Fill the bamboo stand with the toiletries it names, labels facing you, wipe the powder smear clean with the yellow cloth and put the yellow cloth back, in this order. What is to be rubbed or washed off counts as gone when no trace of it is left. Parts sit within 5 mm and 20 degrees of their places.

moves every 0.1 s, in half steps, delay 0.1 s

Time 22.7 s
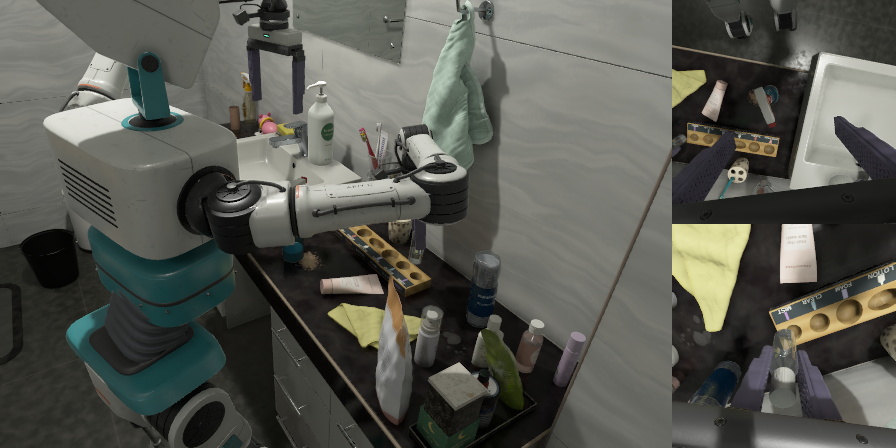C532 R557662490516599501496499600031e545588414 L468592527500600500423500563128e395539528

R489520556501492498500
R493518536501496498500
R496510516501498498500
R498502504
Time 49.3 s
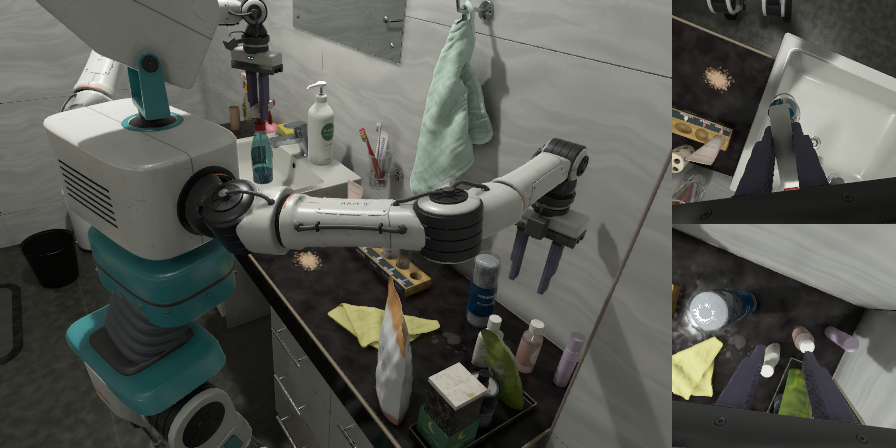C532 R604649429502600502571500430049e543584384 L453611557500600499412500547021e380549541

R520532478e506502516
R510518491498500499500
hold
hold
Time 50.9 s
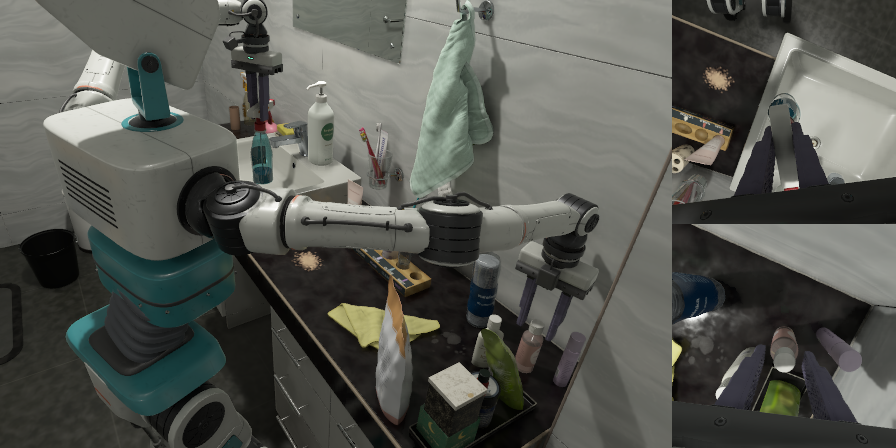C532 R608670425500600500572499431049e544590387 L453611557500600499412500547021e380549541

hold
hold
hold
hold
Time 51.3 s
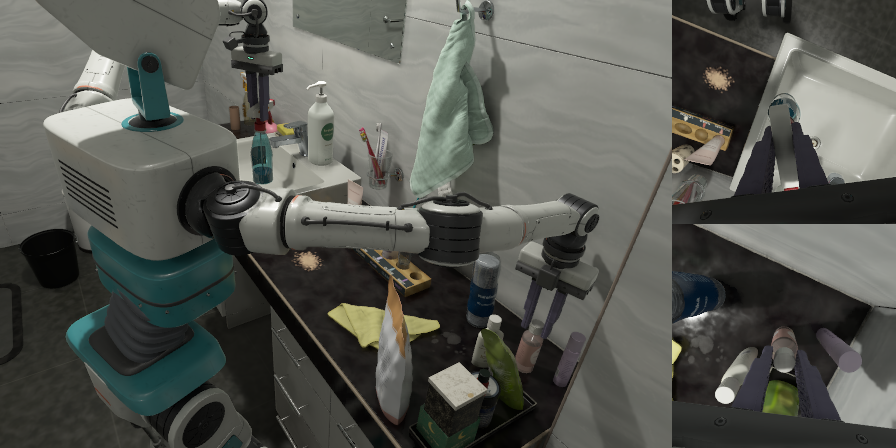C532 R608670425500600500573499431025e544590387 L453611557500600499412500547021e380549541

hold
R500500500500500500496
hold
hold
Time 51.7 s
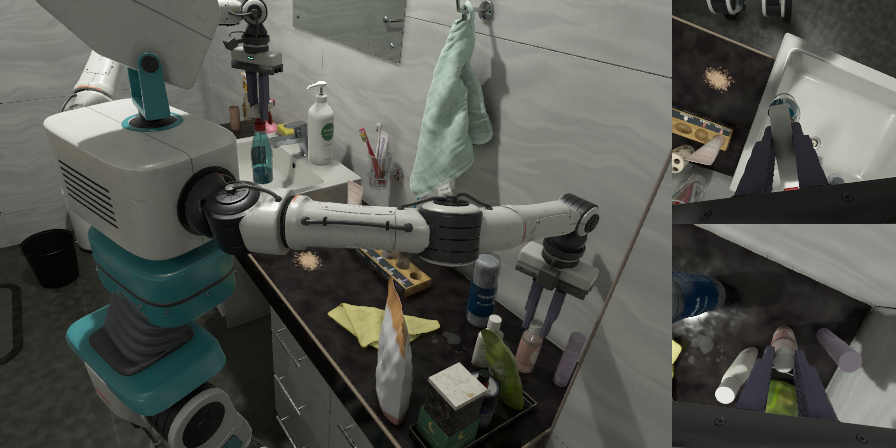C532 R608670425500600500573500431025e544590387 L453611557500600499412500547021e380549541

R499482502500502500500
R496460505500504500500
R490436513501510498500
R482418523501518498500
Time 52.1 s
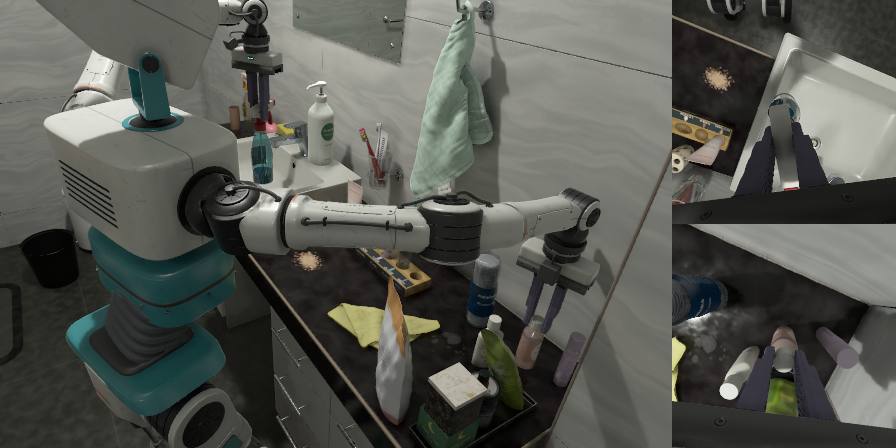C532 R608666425500600500572499430025e544589387 L453611557500600499412500547021e380549541

R472406530501524498500
R462406534498530499500
R450410535497534501500e494462500
R442418539497536501500
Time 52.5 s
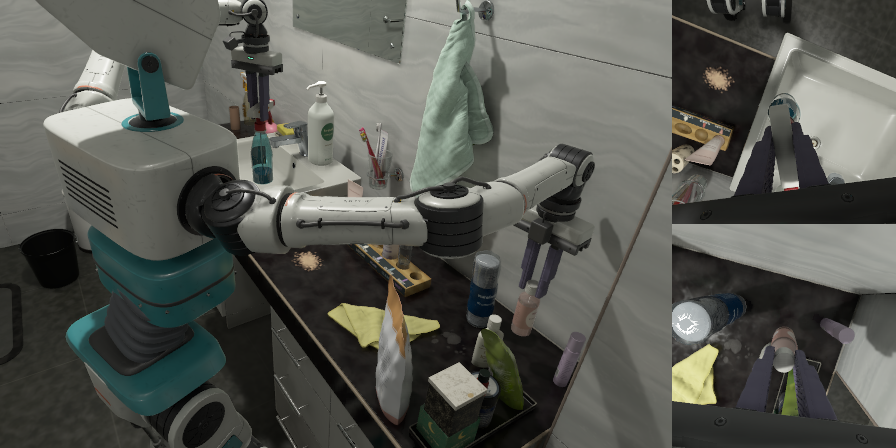C532 R601645432502600499555498417025e542580384 L453611557500600499412500547021e380549541

R434434537497536501500
R427452534497538503500
R422466536496538505500
R420476540496538505500
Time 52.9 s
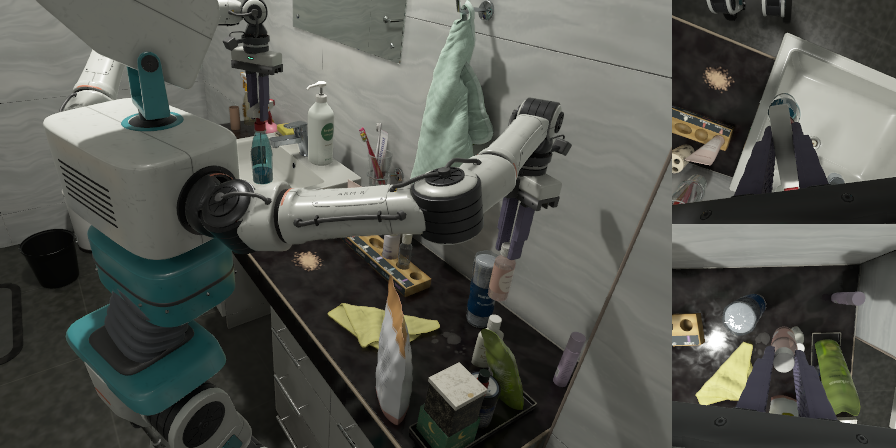C532 R586631440501600496530496405025e541576383 L453611557500600499412500547021e380549541

R420486544496538505500
R423494550497538503500e500480522
R428500558497538503500e499474532
R432502569497538501500
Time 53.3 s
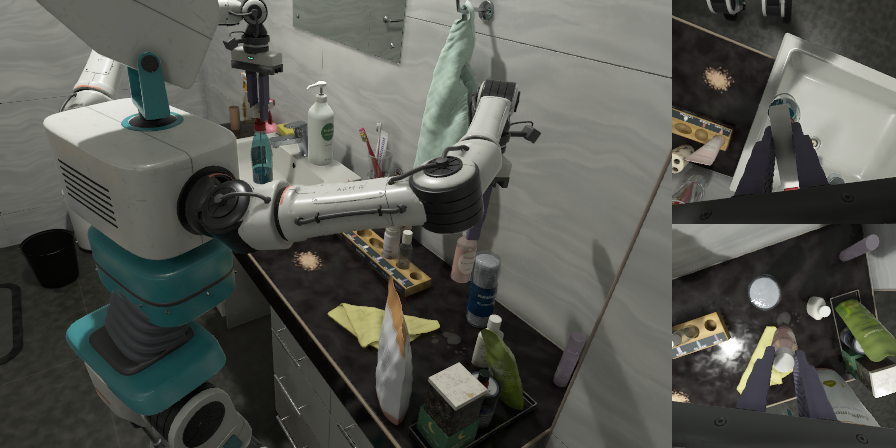C532 R570629449498600494506494400025e541573386 L453611557500600499412500547021e380549541

R437508578498540499500
R440510581500540500500
R444512587502538501500
R447514590501538498500
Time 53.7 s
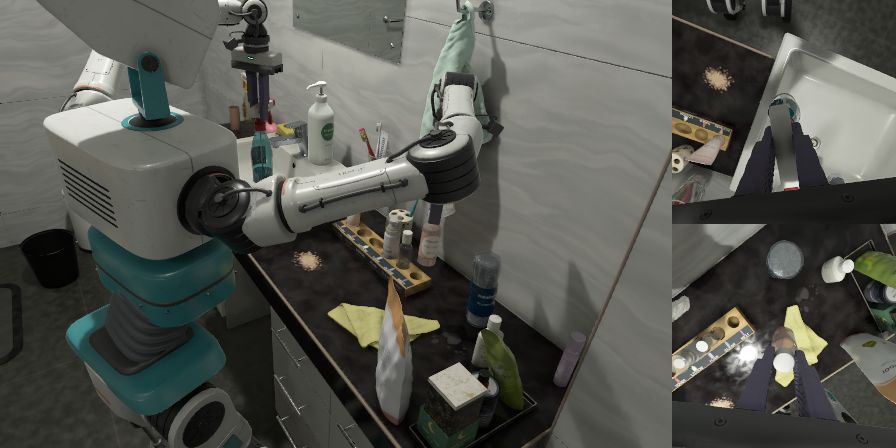C532 R556630465496600493476492403025e541569397 L453611557500600499412500547021e380549541

R450518592501538498500
R451520595501538498500
R453522595502538496500e482490584
R454522593502538496500e476492583
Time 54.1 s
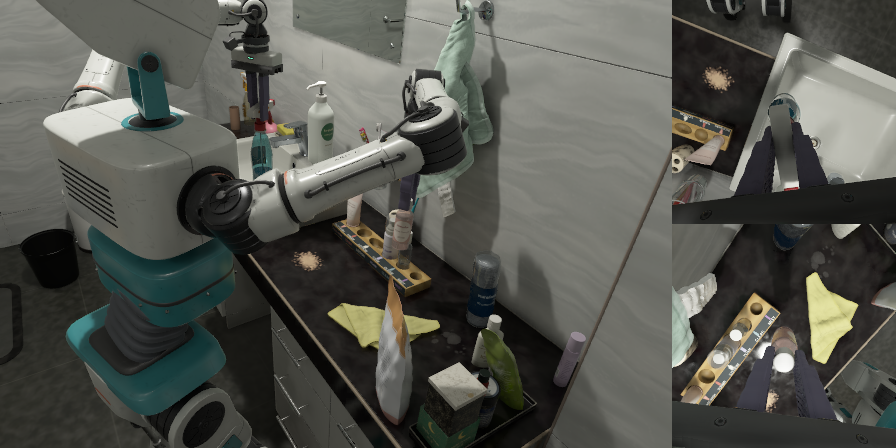C532 R543635488496600494446492416025e538566420 L453611557500600499412500547021e380548541

R457524592503538497500e473500584
R460528594503538497500
R467528594503538497500
R470530596502538496500
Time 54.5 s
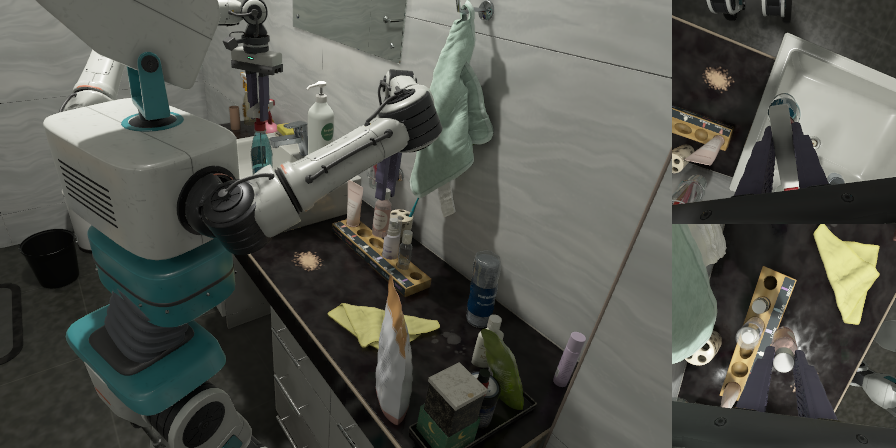C532 R533641509496600496424494435025e530567439 L453611557500600499412500547021e380549541

R476532598502538494500
R482532599504536495500
R492532590504534495500
R499530580504530495500
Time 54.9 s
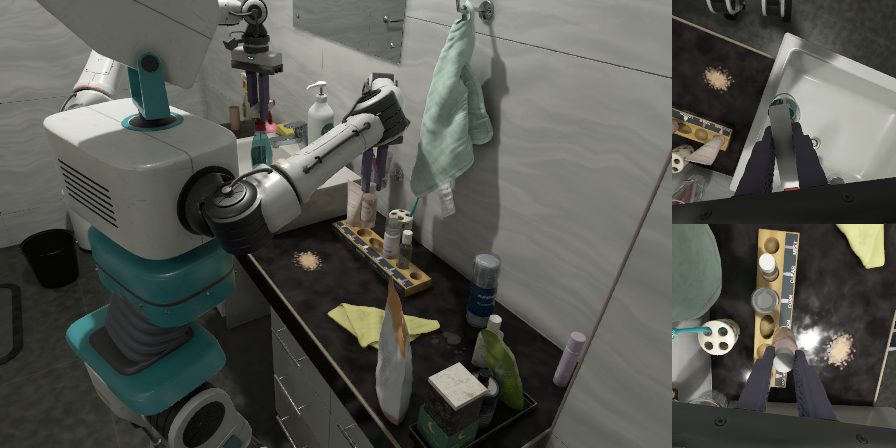C532 R528648530498600498409497459025e517577460 L453611557500600499412500547021e380549541

R501526559504520495500
R503522538504512495500
R505514519502508496500
hold
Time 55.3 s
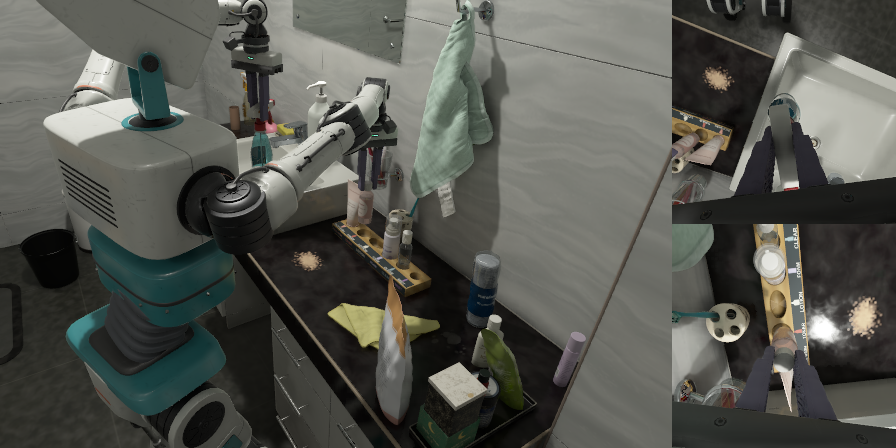C532 R528653541500600500404500473025e506586470 L453611557500600499412500547021e380549541

R502500501500500500500
hold
hold
R498514499
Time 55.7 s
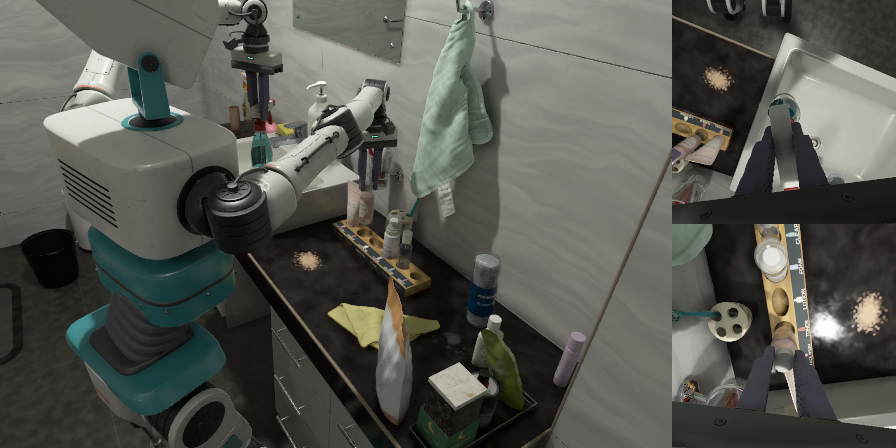C532 R528654542500600500404500473025e505587470 L453611557500600499412500547021e380549541

R499530497
R502540496
R503540499
R500538500
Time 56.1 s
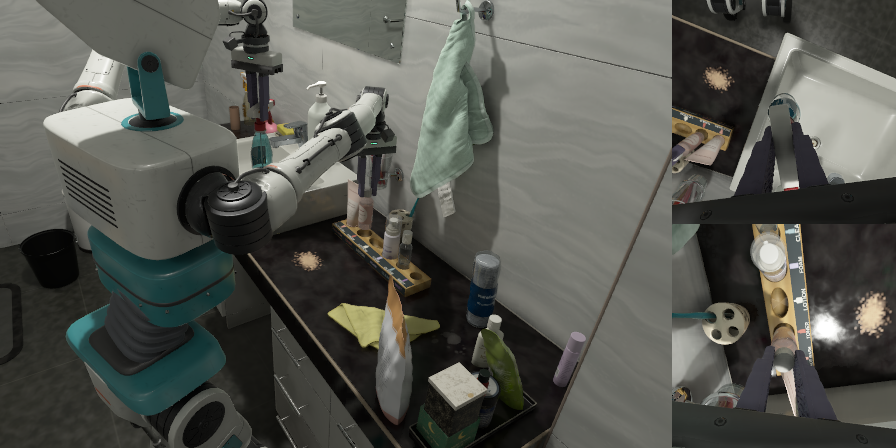C532 R528660541500600500404500473025e507590470 L453611557500600499412500547021e380549541

R500532500
R500526500
R500522500500500500513
R500512500
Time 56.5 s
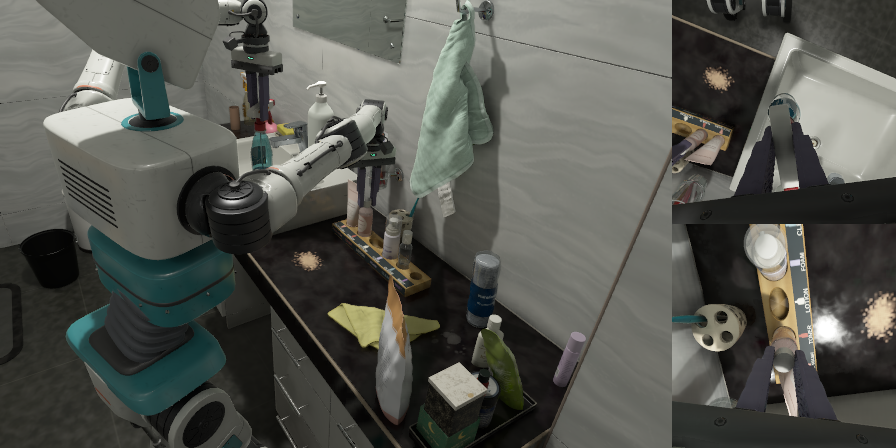C532 R528667542500600500404500473025e507593470 L453611557500600499412500547021e380549541

hold
hold
hold
hold
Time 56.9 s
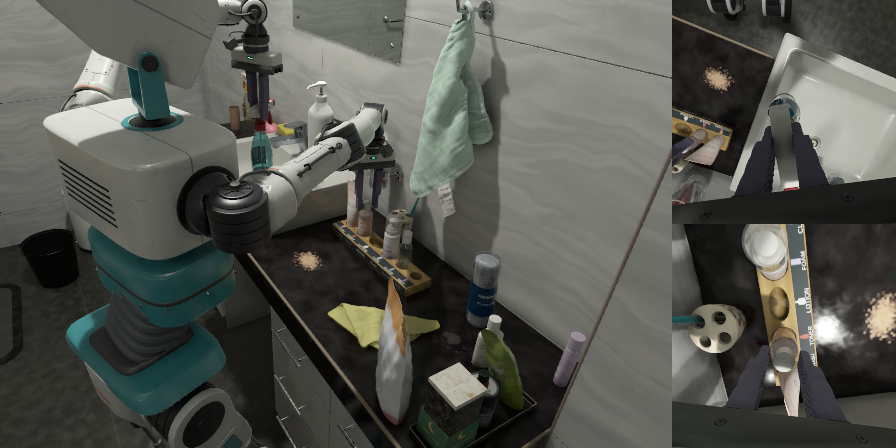C532 R528668542500600500404500473038e507593470 L453611557500600499412500547021e380549541

hold
hold
R505496483
R510488465
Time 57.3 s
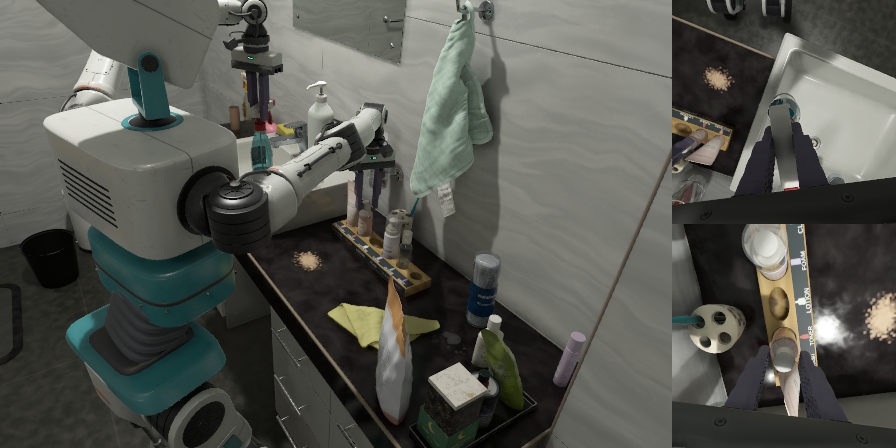C532 R528668541500600500404500473038e510591468 L453611557500600499412500547021e380549541

R514478447500498500500
R514470436
R515456424497496497500
R518444412493492495500
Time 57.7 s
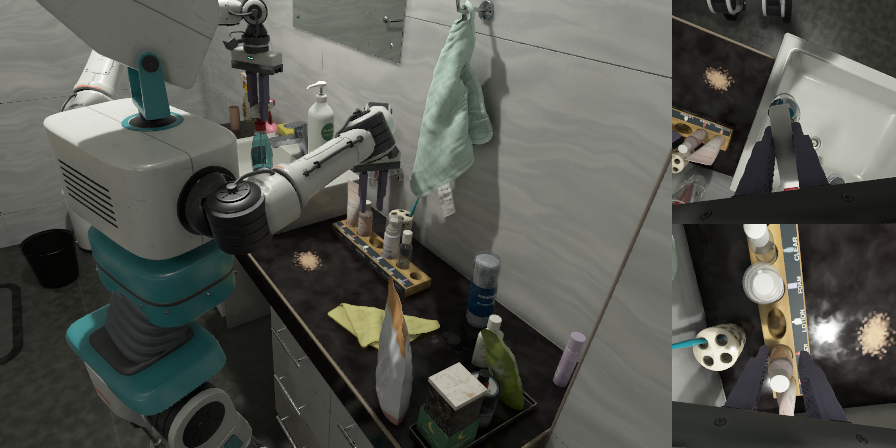C532 R532663529501600500404501472038e524579454 L453611557500600499412500547021e380549541

R523442405493492495500e537434422
R531448402492492494500
R538458399492492494500
R547466400490490493500
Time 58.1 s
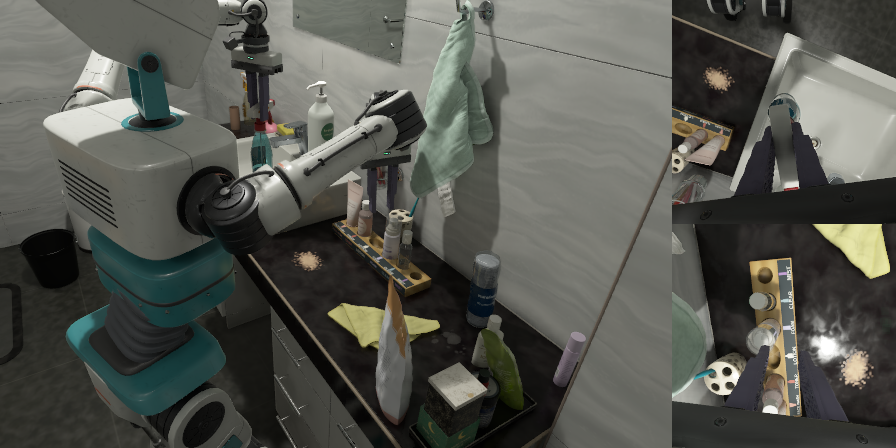C532 R538651509507600496406505466038e532566435 L453611557500600499412500547021e380549541

R555472402489490495500
R560476404489492495500
R564480405489494495500
R569480410490492493511e520508432
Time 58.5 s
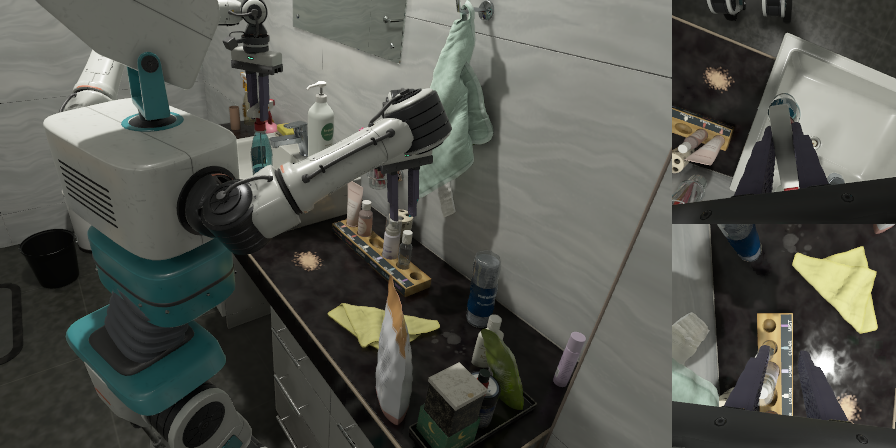C532 R548646490511599491408506460038e536563422 L453611557500600499412500547021e380549541

R574482412488492493500e518516438
R577486415487492495500e517526444
R580488419487494495500e512524451
R582494420487494495500
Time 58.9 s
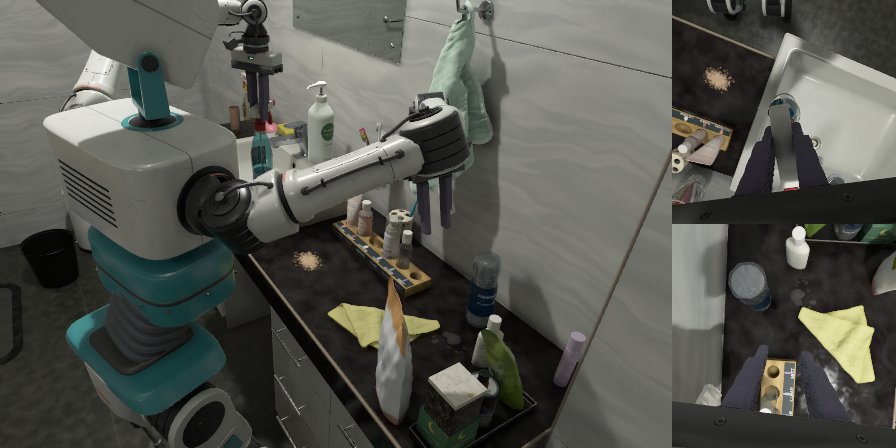C532 R567642468516597483412507454049e541568405 L453611557500600499412500547021e380549541

R584500420487492495500
R585508423487492495500e508526466
R584516425488494493500e509530473
R583524427485494494500e506526481
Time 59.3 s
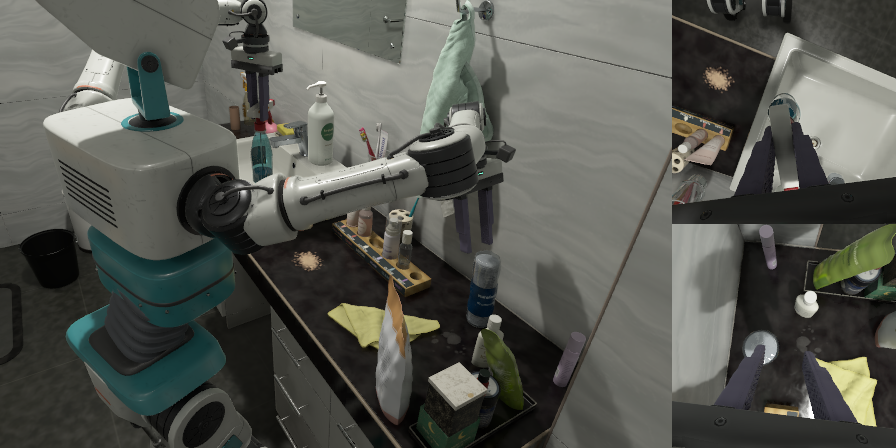C532 R583642453520595476414506449049e542571399 L453611557500600499412500547021e380549541

R584532429485494494500e507532488
R582538430487494495500e509536493
R581546432487494495500
R577550435487494495500e507538503
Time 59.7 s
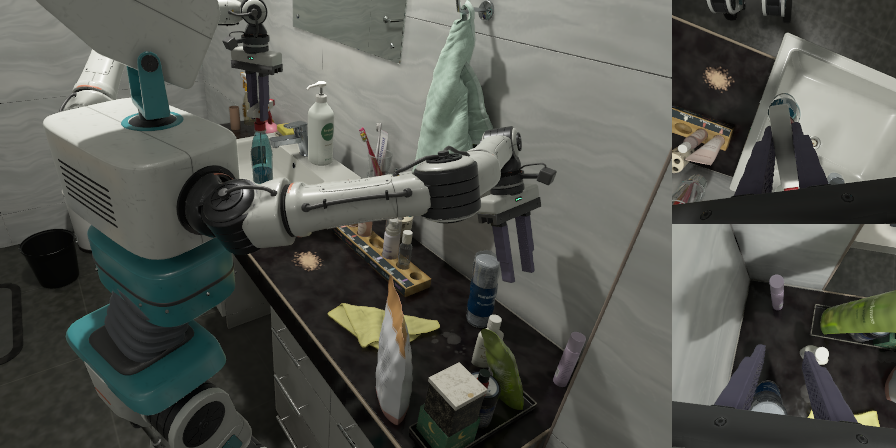C532 R601649437525591468417503445049e544579396 L453611557500600499412500547021e380549541

R569554440489494495500
R561552448491494496500
R544542462493496497500
R526532479
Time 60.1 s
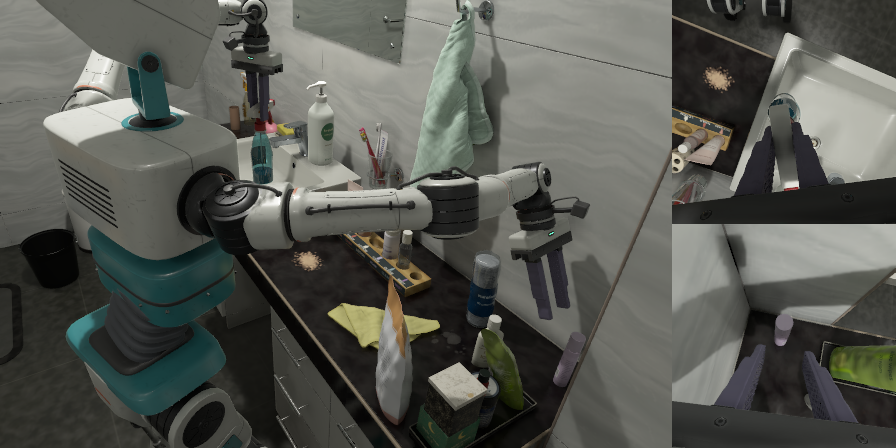C532 R617660423528588461419500441049e545586398 L453611557500600499412500547021e380549541

R512518492
hold
hold
hold
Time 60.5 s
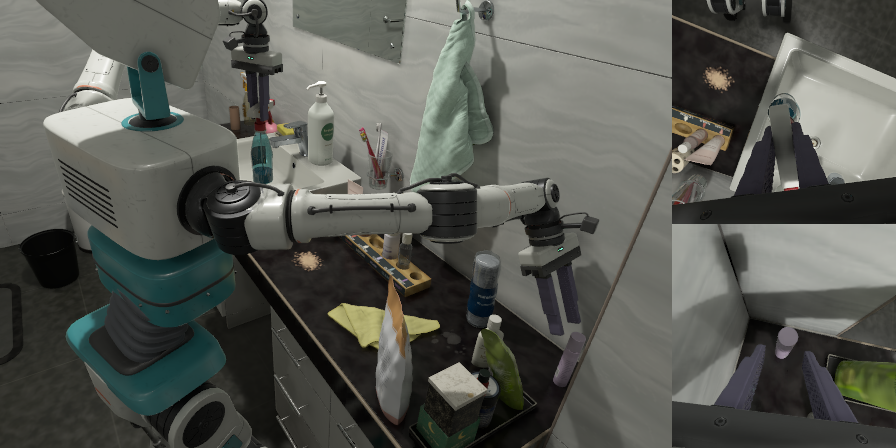C532 R620664420529587460420499441049e546589399 L453611557500600499412500547021e380549541

hold
R504512495
R507526488499500497500
R512538481
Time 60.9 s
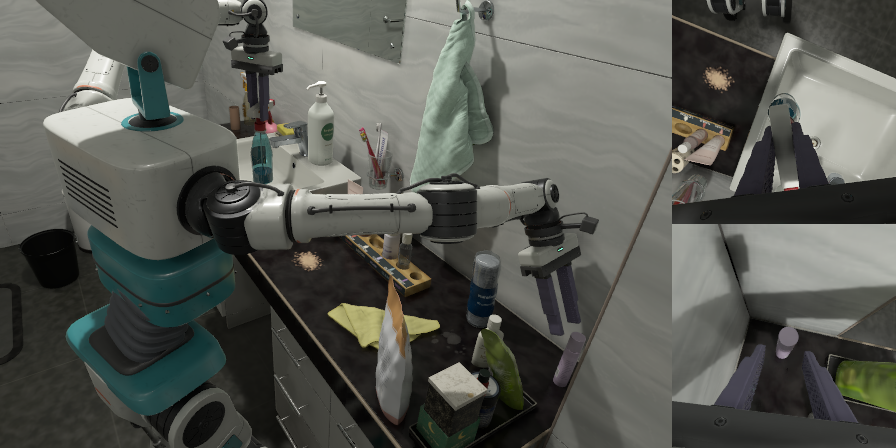C532 R621666420530587460420500441049e546590399 L453611557500600499412500547021e380549541

R514546478
R513544479
R514540482
R513532486
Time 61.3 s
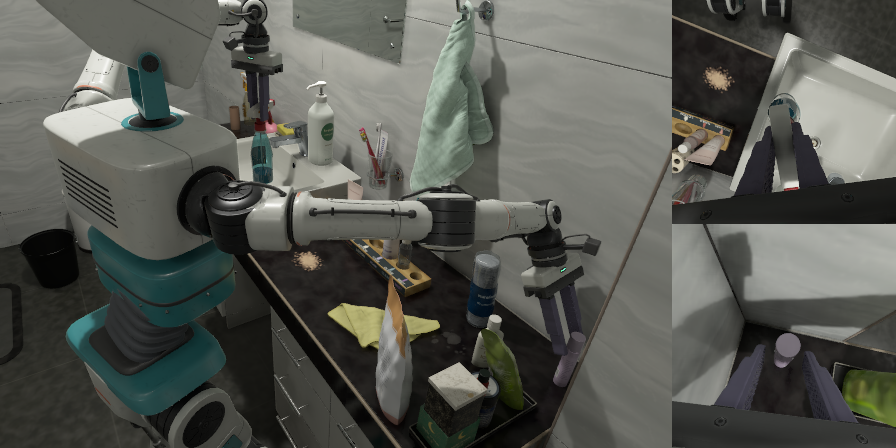C532 R624675415530586459420500441049e546595401 L453611557500600499412500547021e380549541

R509526489
R506514492
R502504496
hold
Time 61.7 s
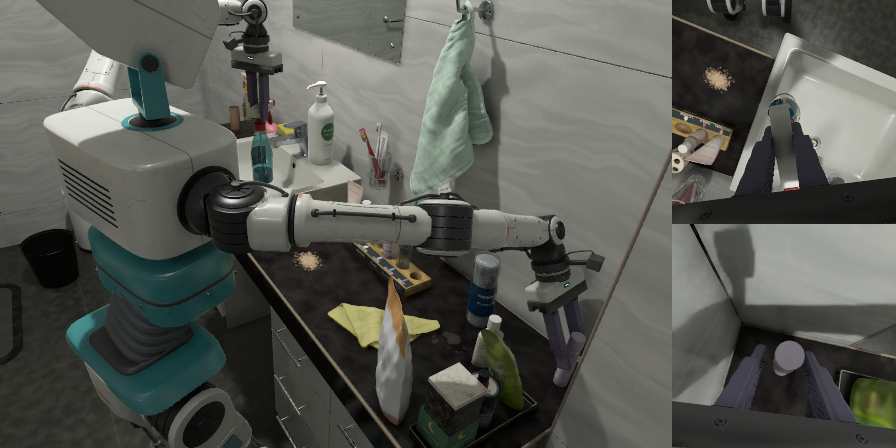C532 R626680413530586459420500441049e546597402 L453611557500600499412500547021e380549541

R500500500500500500474
hold
hold
hold
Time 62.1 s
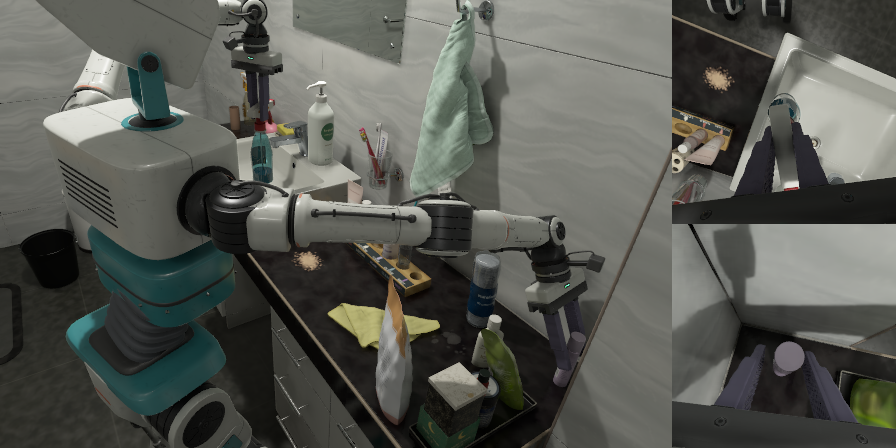C532 R626680413530586460420500441049e546597402 L453611557500600499412500547021e380549541

hold
hold
hold
hold
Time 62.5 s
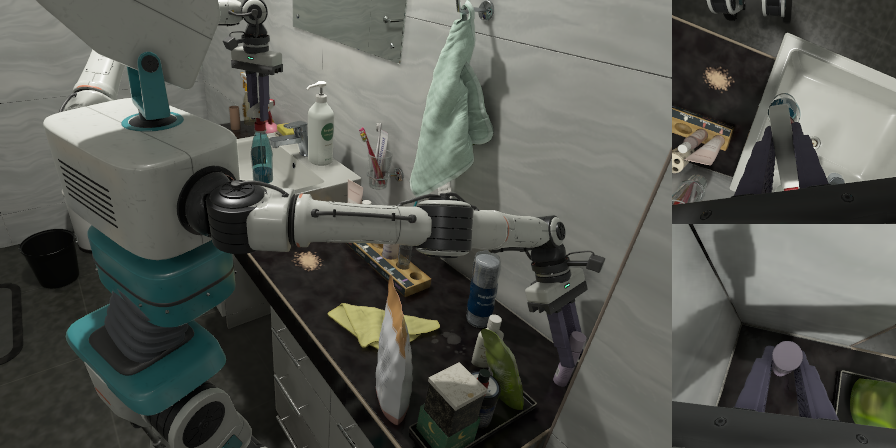C532 R626680413530586460420500441026e546597402 L453611557500600499412500547021e380549541

R497482501499498502500
R493464501500494504500
R482452501500486511500
R473448502497476516500
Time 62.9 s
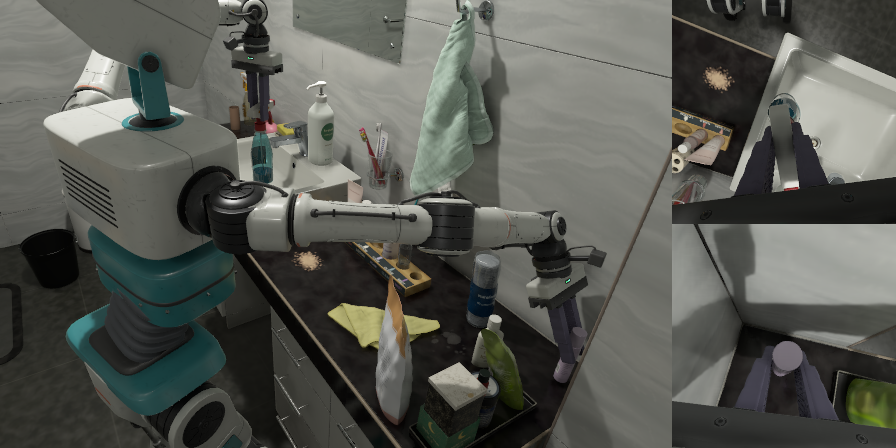C532 R625675413529587460422498438026e546593398 L453611557500600499412500547021e380549541

R468450504496472520500
R465456505497470523500
R465460507498470521500
R466462508498470521500
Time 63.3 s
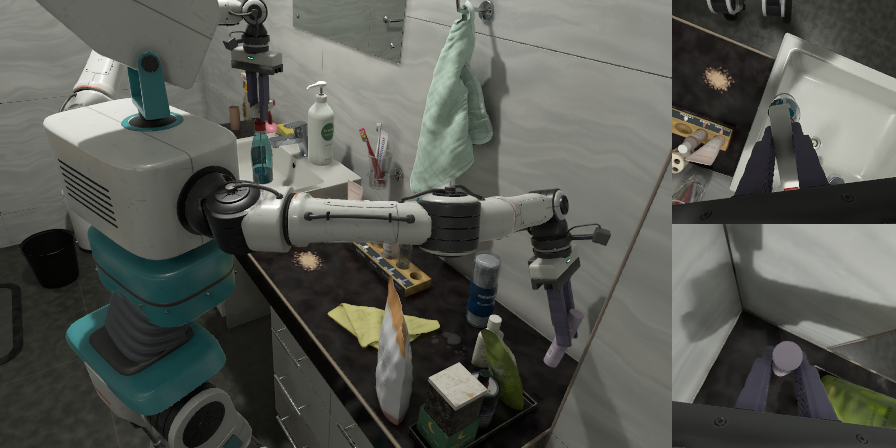C532 R618666414525590464436487424026e545589392 L453611557500600499412500547021e380549541

R466464508500468522500
R466466509500468520500
R466468509501468518500
R467468512501468518500
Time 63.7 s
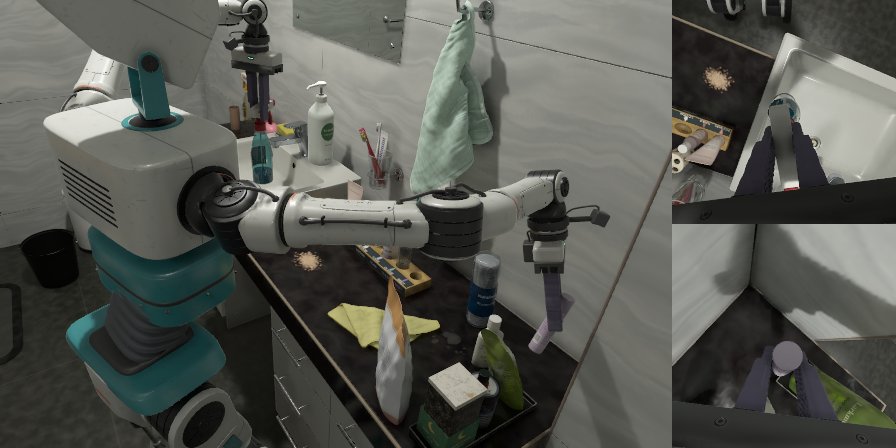C532 R610657416519593469462478410026e543586384 L453611557500600499412500547021e380549541

R466472514500468520500e494486489
R466474514501468518500e496488490
R465476516504468517500e497494488
R464478518504468517500e496494490
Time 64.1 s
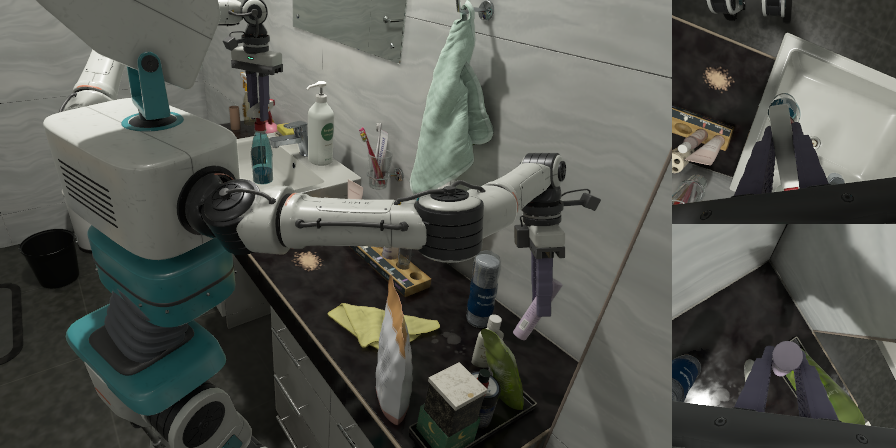C532 R603651419514595474486476404026e542584382 L453611557500600499412500547021e380549541

R465480520504466517500
R465482522506466518500
R466484525506468516500
R466486525507468514500
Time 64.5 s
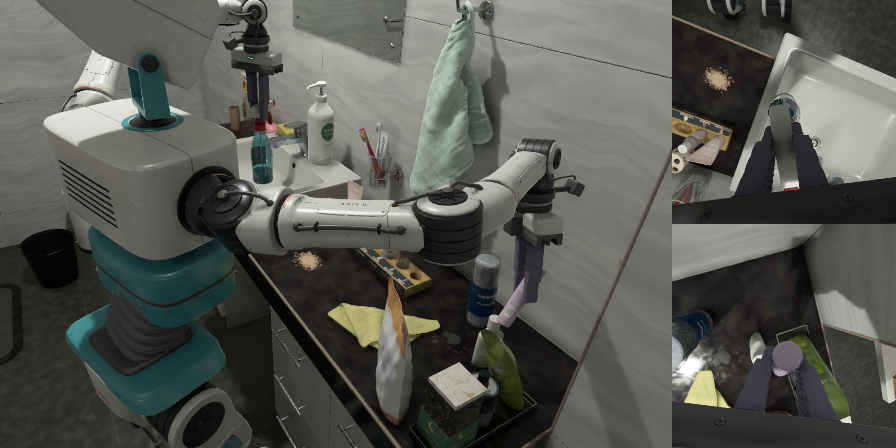C532 R595646424507598481517480404026e541583379 L453611557500600499412500547021e380549541

R467488527508466512500
R466492529508466512500
R466494534508466512500
R468496534510466513500
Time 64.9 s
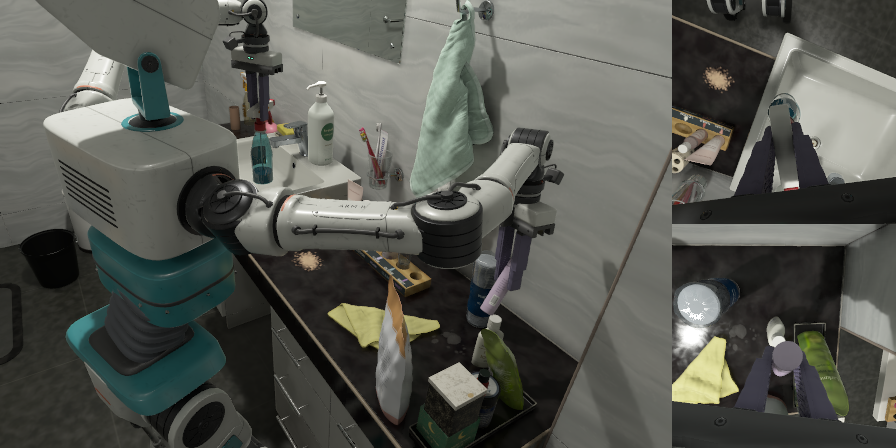C532 R588644429503599487540487409026e541583378 L453611557500600499412500547021e380549541

R468498534511466511500
R467500536511466509500
R468500539511466509500
R468502539511466509500
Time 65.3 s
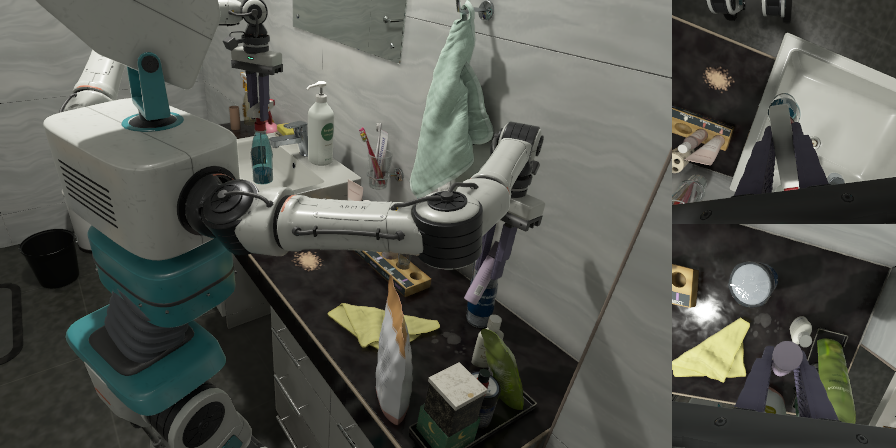C532 R580644438497600495566498425026e541583379 L453611557500600499412500547021e380549541

R470504540512466507500
R472506540514466508500
R474506541515466506500e501494507
R476506542515466506500
